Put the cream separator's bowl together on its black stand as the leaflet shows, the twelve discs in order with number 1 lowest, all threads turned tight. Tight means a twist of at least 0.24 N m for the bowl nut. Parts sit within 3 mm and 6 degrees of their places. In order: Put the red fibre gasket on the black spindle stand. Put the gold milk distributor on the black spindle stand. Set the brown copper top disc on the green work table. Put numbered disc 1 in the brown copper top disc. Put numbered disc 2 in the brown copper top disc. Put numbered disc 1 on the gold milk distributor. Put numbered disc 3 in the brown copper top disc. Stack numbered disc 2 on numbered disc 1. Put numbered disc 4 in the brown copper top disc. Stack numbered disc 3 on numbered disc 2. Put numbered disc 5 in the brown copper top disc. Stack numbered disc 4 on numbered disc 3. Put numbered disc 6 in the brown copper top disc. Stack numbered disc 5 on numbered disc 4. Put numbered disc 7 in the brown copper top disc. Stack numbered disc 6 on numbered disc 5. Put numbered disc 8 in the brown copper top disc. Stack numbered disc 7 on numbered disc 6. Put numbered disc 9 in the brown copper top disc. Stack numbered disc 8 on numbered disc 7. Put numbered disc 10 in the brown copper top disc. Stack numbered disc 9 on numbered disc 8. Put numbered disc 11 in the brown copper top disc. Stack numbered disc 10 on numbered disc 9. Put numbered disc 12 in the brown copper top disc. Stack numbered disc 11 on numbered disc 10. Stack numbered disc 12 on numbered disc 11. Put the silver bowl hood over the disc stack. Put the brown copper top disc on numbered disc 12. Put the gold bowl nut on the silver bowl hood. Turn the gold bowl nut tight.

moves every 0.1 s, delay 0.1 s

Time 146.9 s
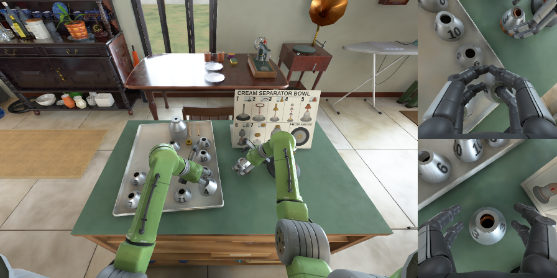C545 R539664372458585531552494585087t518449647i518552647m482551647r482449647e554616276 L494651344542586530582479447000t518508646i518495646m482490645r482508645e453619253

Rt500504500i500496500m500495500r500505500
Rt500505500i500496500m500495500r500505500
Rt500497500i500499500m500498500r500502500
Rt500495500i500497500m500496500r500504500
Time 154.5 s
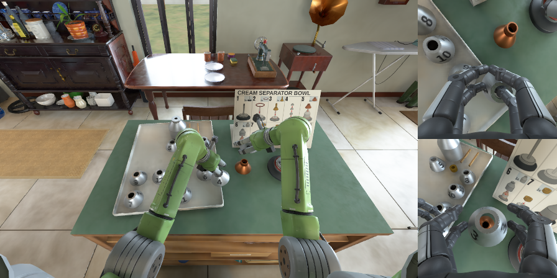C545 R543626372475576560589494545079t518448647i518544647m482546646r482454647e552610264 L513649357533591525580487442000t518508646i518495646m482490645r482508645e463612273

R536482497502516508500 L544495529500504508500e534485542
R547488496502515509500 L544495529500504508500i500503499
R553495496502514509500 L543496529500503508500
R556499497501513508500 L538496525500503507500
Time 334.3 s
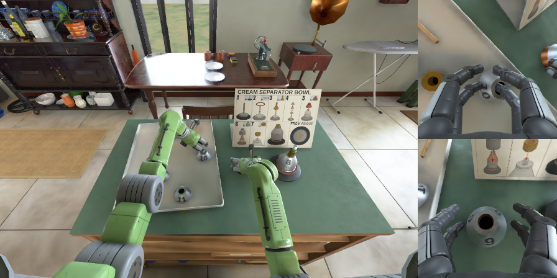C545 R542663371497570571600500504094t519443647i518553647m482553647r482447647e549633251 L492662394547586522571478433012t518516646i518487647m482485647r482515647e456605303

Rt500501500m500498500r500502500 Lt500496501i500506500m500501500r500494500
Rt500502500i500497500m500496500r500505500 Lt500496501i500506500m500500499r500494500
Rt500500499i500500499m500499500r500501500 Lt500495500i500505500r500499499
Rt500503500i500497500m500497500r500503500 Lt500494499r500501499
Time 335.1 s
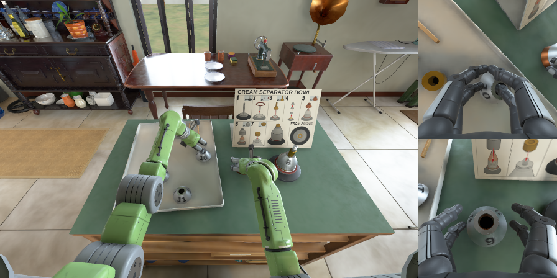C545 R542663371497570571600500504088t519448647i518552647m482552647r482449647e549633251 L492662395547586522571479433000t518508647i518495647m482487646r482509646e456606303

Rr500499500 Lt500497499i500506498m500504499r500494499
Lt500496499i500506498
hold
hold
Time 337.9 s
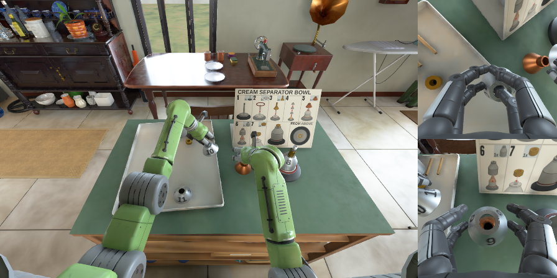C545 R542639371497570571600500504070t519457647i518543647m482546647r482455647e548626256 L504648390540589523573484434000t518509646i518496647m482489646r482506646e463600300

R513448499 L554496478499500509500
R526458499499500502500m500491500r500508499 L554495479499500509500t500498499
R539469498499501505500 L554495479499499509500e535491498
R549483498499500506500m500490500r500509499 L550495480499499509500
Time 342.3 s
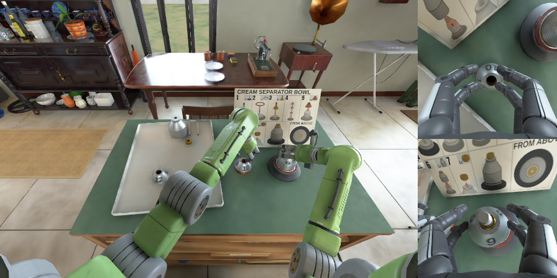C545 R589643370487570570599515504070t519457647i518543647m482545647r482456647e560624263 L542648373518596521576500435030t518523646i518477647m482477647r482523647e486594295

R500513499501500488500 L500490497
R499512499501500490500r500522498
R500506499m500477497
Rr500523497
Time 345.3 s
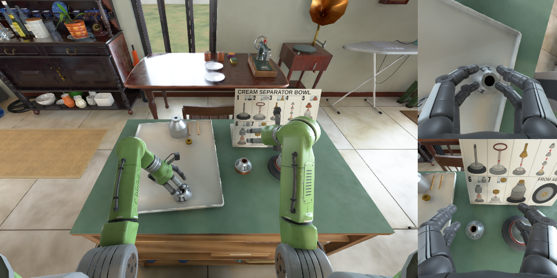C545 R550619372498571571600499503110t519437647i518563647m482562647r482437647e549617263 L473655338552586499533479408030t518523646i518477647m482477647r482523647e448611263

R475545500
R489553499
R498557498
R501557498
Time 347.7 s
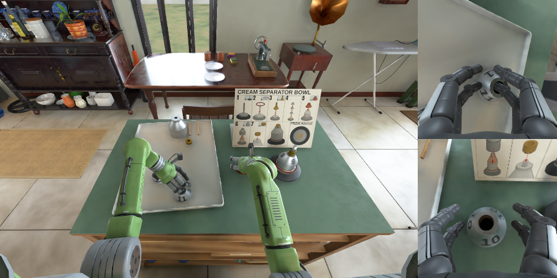C545 R542663372498571571600500503094t519444647i518554647m482554647r482446647e549631252 L474662343552586498533478408014t518516647i518486647m482484647r482516647e448613267

R500499499t500503500 Lt500494500i500506500m500505500r500495500
Rt500502500i500497500m500496500r500502500 Lt500495500i500506500m500499500r500500499
Rt500502500i500496500m500496500r500503500 Lt500494500i500506500m500499500r500501500
Ri500499500m500499500r500501500 Lt500494500i500505500
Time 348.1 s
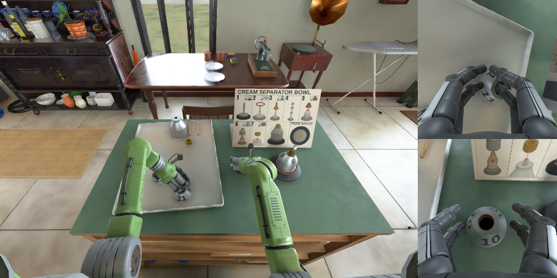C545 R542663373498571571600500503089t519446647i518551647m482550647r482449647e549631252 L474662343552586499533479408000t518508647i518493647m482485647r482515647e448614267

Rt500502500i500501500m500502500r500499500 Lt500499500i500502499m500502500r500499500
Rt500501500 Lt500496497i500508496m500509497r500492497
Lt500497497i500507496m500507497r500493497
Lt500491495i500514493m500515494r500485494
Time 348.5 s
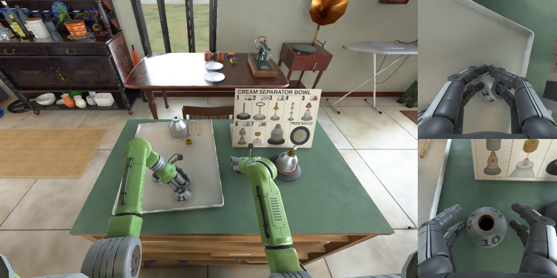C545 R542663373498571571600500503089t519447647i518552647m482552647r482448647e549631252 L474662343552586499533479408000t518507646i518495646m482490646r482511645e448614267

Lt500498499i500504498m500502499r500498499
hold
Rt500503500i500499500m500498500r500501500
R499499498t500506500i500494500m500495500r500506500
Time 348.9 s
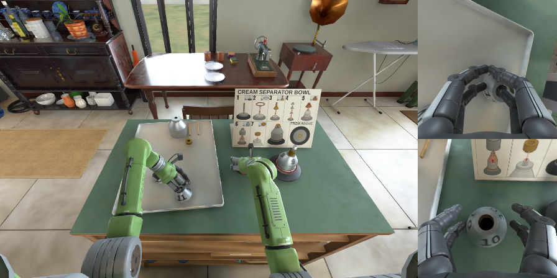C545 R542663373498571571600500503088t519448647i518552647m482552647r482448647e549631252 L474662343552586499534479408000t518508646i518495646m482492645r482510645e448614267

Ri500496500r500509500 Lr500499500
R499499498i500496500m500495500r500504500
Ri500496500m500495500r500504500
Rt500501500m500499500
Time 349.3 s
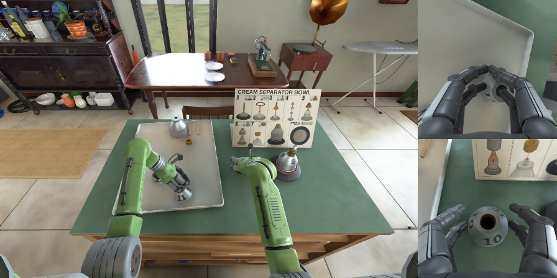C545 R542663372498571571600500503077t519453647i518546647m482547647r482454647e549631252 L474662343552586499534479408000t518508646i518495646m482491645r482510645e448614267

R500499499t500502500i500496500m500501500r500499500
Rt500503500m500501500 L500494499t500498499
Rt500499500i500499500m500498500r500501500 L500488499
Rt500501500i500497500m500495500r500505500 L500479499
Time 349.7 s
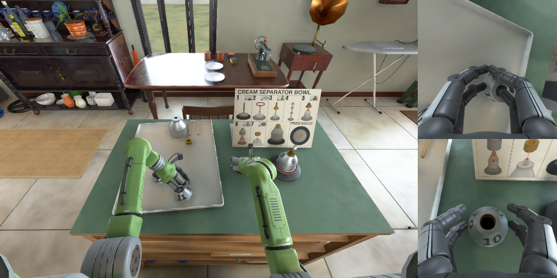C545 R542663372498571571600500503072t519455647i518543647m482547647r482453647e549631252 L474660343552586499533479408000t518508646i518495646m482491645r482510645e448612267

Rt500501500m500494500 L500473499
Rt500502500m500495500 L501473499
L500479499
L500488499
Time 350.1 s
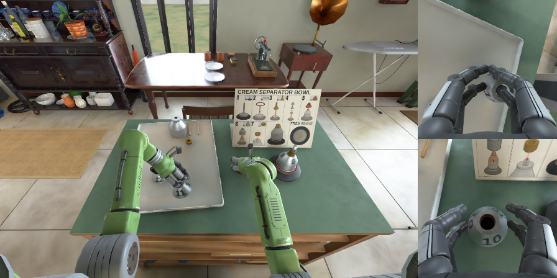C545 R542663372498571571600500503069t519456647i518541647m482546647r482454647e549631252 L474650343552586499534479408000t518508646i518495646m482491645r482510645e448608268

hold
hold
hold
R500490499 L509499503500498501500
R500479499 L520498508501496502500
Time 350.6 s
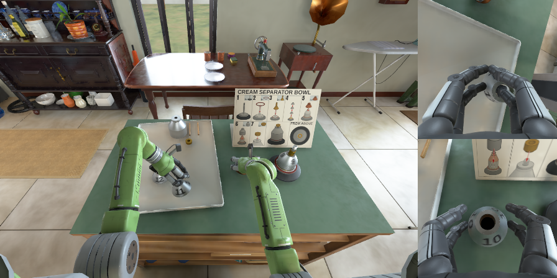C545 R542663372498571571600500503069t519456647i518541647m482546647r482454647e549630252 L474649343551586499534479408000t518508646i518495646m482491645r482510645e449607268

R500464499 L533497515501494504500
R500455499 L543497519501491506500
R500448499 L550496522501490507500
R501446500 L551496523502489507500
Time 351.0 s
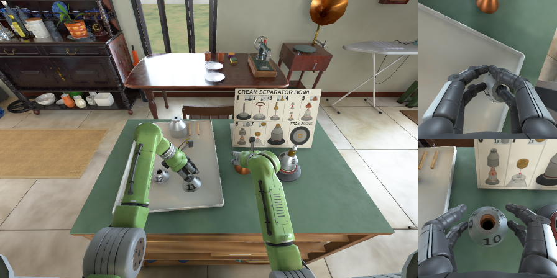C545 R542648372498571571600500503069t519456647i518541647m482546647r482454647e548626255 L489648350545589504544482412000t518508646i518495646m482491645r482510645e454607273

R506445499 L552496523502489506500
R513447499500499501500 L551496523502489506500i500503499
R527457498500499503500 L552496523502489506500
R541469498499500505500 L552496523503489506500
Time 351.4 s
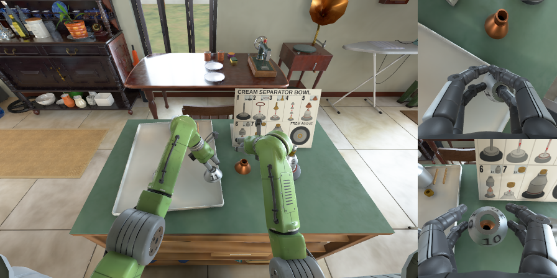C545 R545626372497570571600501504069t519456647i518541647m482546647r482454647e549619260 L509647360536593511558488419000t518508646i518495646m482491645r482510645e465603282

R551484498499500506500 L552496523503489507500i500503498
R554493498500500506500 L551496523502489507500
R556499497500500505500 L547496522502489506500
R555499497500500505500 L540498519502491505500
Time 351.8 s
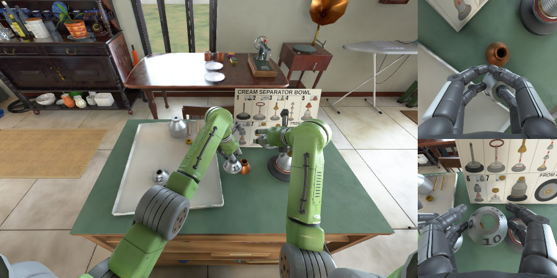C545 R565620371491570571599509504069t519456647i518541647m482546647r482454647e555615263 L530646370524596517570495429000t518508646i518495646m482491645r482510645e480595293

R553500497500501506500 L528503513502494503500
R549504497500501506500 L517509507502496502500
R534517497 L507515502i500504499
R518530498500500501500 L501516500
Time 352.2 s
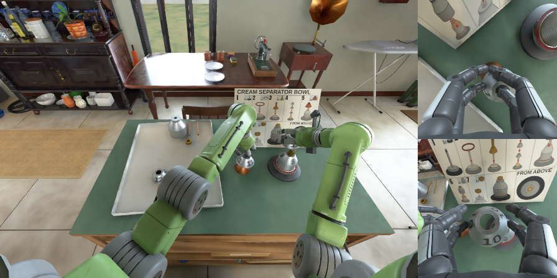C545 R587622370485569570598517504069t519456647i518541647m482546647r482454647e562614266 L540649375518596520576500435000t518508646i518495646m482491645r482510645e487592298

R506534498 L498510499
R501529498 L498503499
R499523498
R499519498
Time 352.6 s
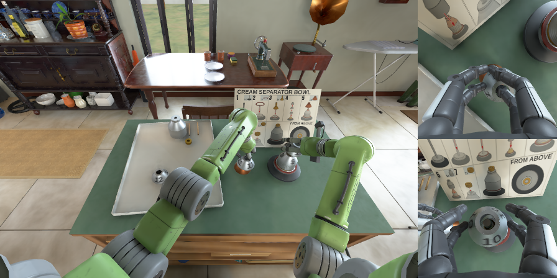C545 R590636370485569570598518504069t519456647i518541647m482546647r482454647e562618264 L541653375518596521576500435000t518508646i518495646m482491645r482510645e487594297

R499510499
R499503499
R499499499
hold
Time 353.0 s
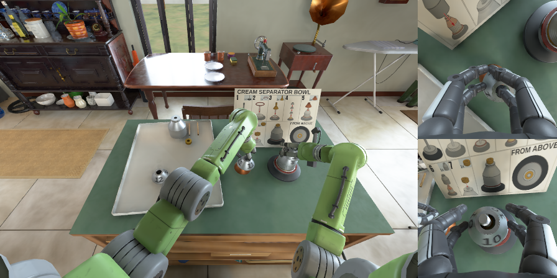C545 R590639370485569570598518504069t519456647i518541647m482546647r482454647e561620263 L541653375518596521576500435000t518508646i518495646m482491645r482510645e487594297

hold
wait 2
R498498499 L498498498
Re501504502 Le499516500
hold
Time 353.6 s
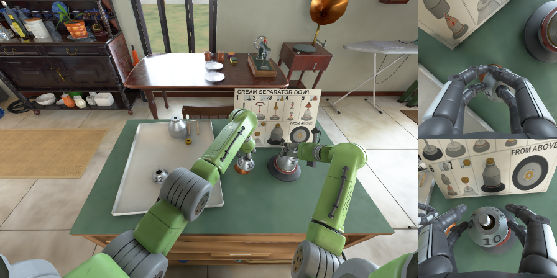C545 R590639370485569570598517504069t519456647i518541647m482546647r482454647e561620263 L540652375518596521576500435000t518508646i518495646m482491645r482510645e487595297

hold
hold
hold
R499501499 L498501499t500500499i500501499m500499500r500501500
R499503500499500500500 L498502499t500506500i500493500m500494501r500505501
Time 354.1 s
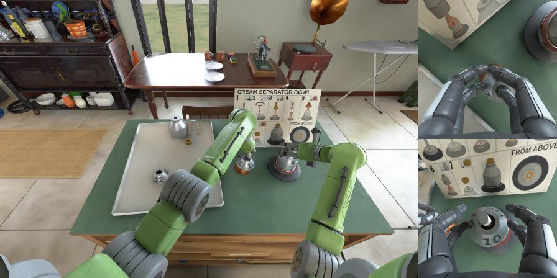C545 R590639370485569570598518504069t519456647i518541647m482546647r482454647e562621263 L540653375518596521576500435000t518508646i518495646m482491645r482510645e487596297

R498503500 L498502499t500513501i500485501m500488502r500511502
R498502500 L499501499t500514501i500483501m500487502r500512501
R497503499 Lm500491501r500510500
R497502498 Lt500503500r500505500
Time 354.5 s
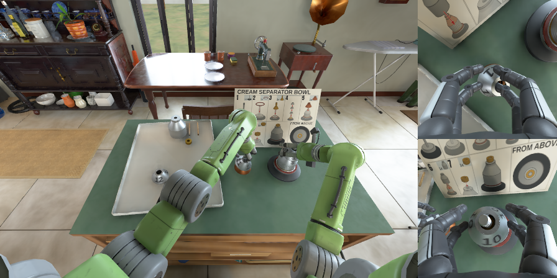C545 R589640371485570570598518504069t519456647i518541647m482546647r482454647e562621263 L540654375518596521576500435024t518521647i518481647m482480647r482520647e487596297

R497501498 Lr500502500
R497501499 L499498498
R498503499 L501491494
R499504499500500499500 L503484490
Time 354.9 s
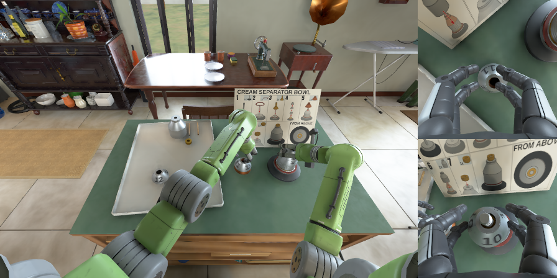C545 R589641371485570570598518504069t519456647i518541647m482545647r482456647e561621263 L540653375518596521576500435030t518523647i518477647m482477647r482523646e486596297

R500506499500500495500t500501500i500502500m500499500r500500499 L503478490
R500508499501500491500 L502479492
R500509499501500488500r500499500 L500486495
R500510499501500488500 L499494498
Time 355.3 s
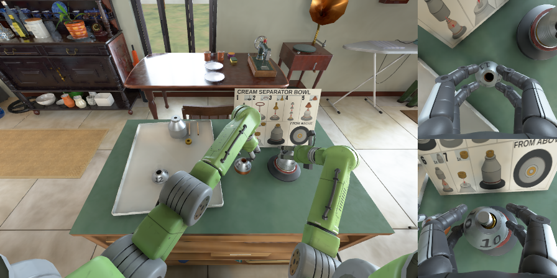C545 R589645371491571570599509504069t519457647i518542647m482543647r482457646e559624261 L542646372518596521576500435030t518523647i518477647m482477647r482523646e487594295

R500506499500500492500
R499503499
R499501499r500501500
hold
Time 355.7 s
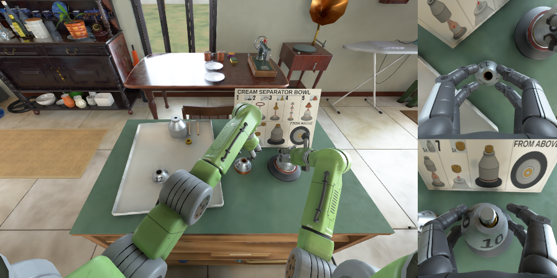C545 R590647371497571570600500504069t519457647i518542647m482544647r482456647e558625260 L542645372518596521576500435030t518523647i518477647m482477647r482523646e487593295

hold
Rr500502500
Rt500497500i500504500m500502500r500499500 L497499499
Rt500491500i500509500m500508500r500492500 L489500498500500499500
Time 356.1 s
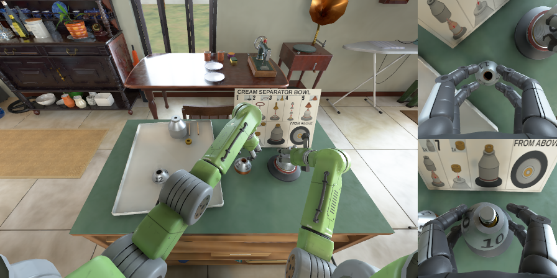C545 R590647371497571570600500504070t519457647i518543647m482544646r482456647e558625261 L542645372518596521576500435030t518523647i518477647m482477647r482523646e487593295

Rt500486500i500514500m500516500r500485500 L478501496500500498500
Rt500484500i500516500m500518500r500482500 L463502494500500496500
Rm500511500r500489500 L452503493500500495500
L445503493500501495500
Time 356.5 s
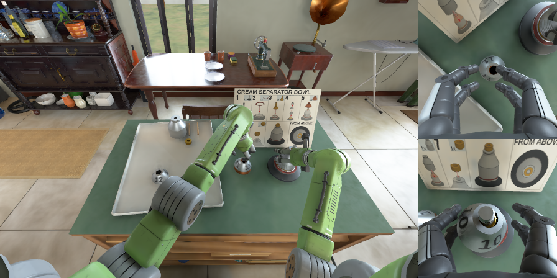C545 R590647370497572570600500504105t519439647i518560647m482562647r482438647e558625260 L528646370522595521576497435030t518523647i518477647m482477647r482523646e477599290

R498497499 L443504493500501495500
R499491499 L442504492500501495500
R500483499 L442505492500500496500
R500474499 L442504493500500496500
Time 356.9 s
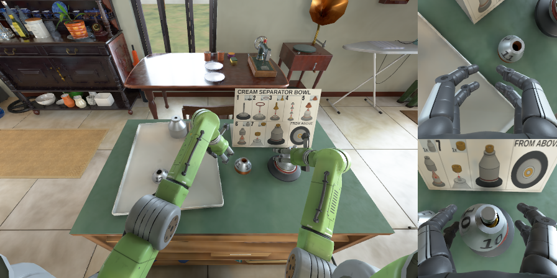C545 R590645371497571570600500504108t519438647i518562647m482562647r482438647e559624261 L509647368529593522575492434030t518523647i518477647m482477647r482523646e464605282

R500471499501498500500 L442504493500501495500
R499476499501495500500 L442504493500501495500
R499485499501492500500 L442505492500501495500
R500493499500494499500 L443505492500500496500
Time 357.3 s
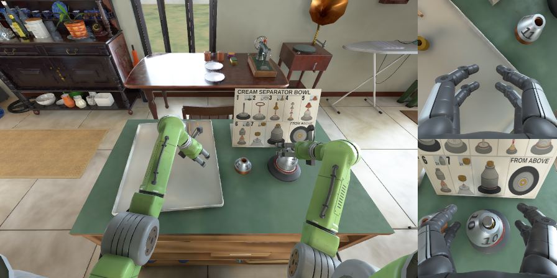C545 R590636371494571570600500508108t519438647i518562647m482562647r482438647e561620263 L486649366536591522573488433030t518523647i518477647m482477647r482523646e453608276

L443505493500500496500
R500499499 L444503493500501495500
L444504493500501495500
L444504492500500495500
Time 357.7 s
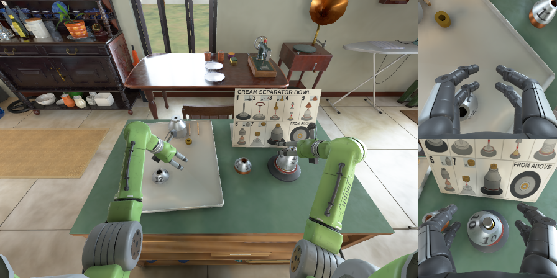C545 R590635370492571570599500512108t519438647i518562647m482562647r482438647e561620264 L463651363542588522572483432030t518523647i518477647m482477647r482523646e445609274

R499499499 L448505493500500495500
L463510495
L479513497
L492510498
